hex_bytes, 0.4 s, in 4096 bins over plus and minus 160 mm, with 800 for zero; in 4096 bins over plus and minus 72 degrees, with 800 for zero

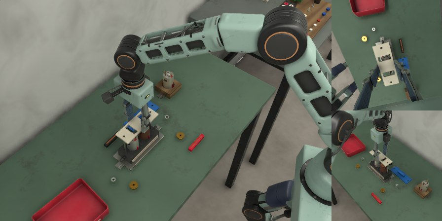R -84 830 609, 0 100 0, -77 0 63, 50. Base. Camera 1841, 0 79 62, 100 -1 0

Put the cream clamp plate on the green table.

8093E98898047F77FFB44800800800
